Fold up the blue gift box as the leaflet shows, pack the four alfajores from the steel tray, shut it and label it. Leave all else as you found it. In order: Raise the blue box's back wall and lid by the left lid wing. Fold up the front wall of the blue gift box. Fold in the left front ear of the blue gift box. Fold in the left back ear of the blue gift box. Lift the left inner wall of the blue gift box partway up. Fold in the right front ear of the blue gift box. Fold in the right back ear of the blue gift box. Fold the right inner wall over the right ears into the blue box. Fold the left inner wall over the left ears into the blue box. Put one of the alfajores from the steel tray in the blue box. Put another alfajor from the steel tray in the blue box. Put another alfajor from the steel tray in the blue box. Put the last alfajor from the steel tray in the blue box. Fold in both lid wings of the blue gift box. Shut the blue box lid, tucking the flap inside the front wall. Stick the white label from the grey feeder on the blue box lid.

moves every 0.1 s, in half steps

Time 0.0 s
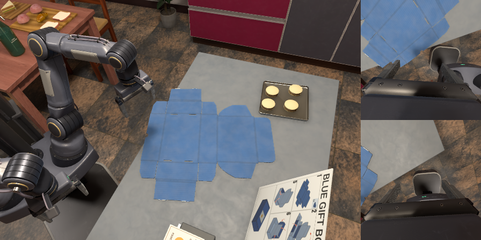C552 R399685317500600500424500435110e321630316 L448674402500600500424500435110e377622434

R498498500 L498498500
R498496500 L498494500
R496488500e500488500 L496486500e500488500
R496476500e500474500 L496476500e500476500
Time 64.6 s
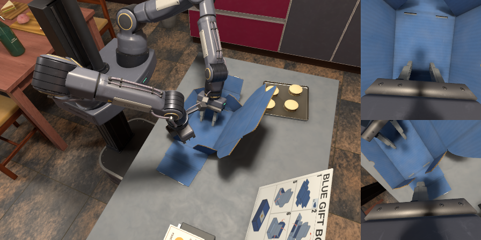C552 R487697379509599515545509411000e414602370 L510724416482594470414500551045e511626498

R474506457500536506500
R476510459502536506500
R477512463502534506500
R477514465502534506500
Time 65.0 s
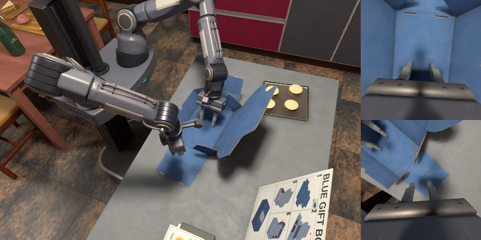C552 R483699370508599514522512403034e411601369 L510724416482594470414500551045e511626498

R479514469502534504500
R481516469500536504500
R481520471500536506500
R483524473500536506500
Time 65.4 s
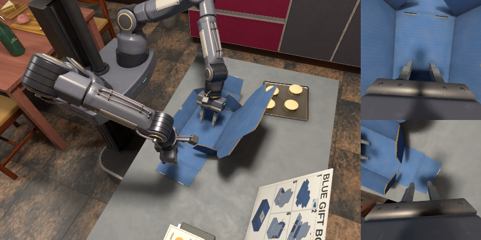C552 R478703363508599512492513401034e410601368 L510724416482594470414500551045e511626498

R483532475500536506500
R485542477500536506500
R487550479500534506500
R489554482500534504500e515528487
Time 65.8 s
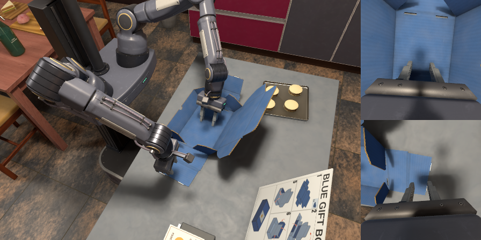C552 R475712357506599510465512407034e413604367 L510724416482594470414500551045e511626498

R489558484500534504500
R492540488500522504500
R498516496498508502500
R500502500498502500500
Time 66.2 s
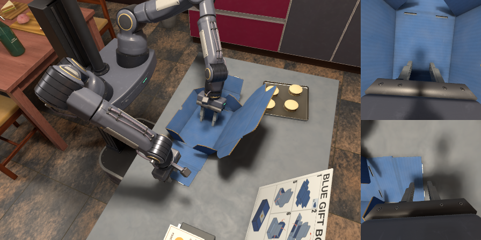C552 R473721355505599509450510414034e416609365 L510724416482594470414500551045e511627498

hold
hold
hold
R502514506
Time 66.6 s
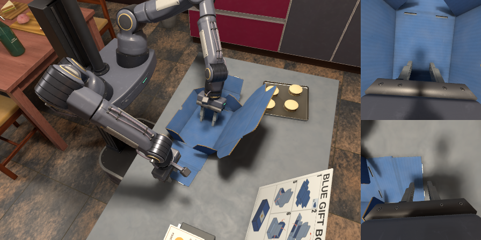C552 R473721355505599509449510414034e416609365 L510724416482594470414500551045e511627498

R504528512498500502500
R504526510
R504516506
R504506508
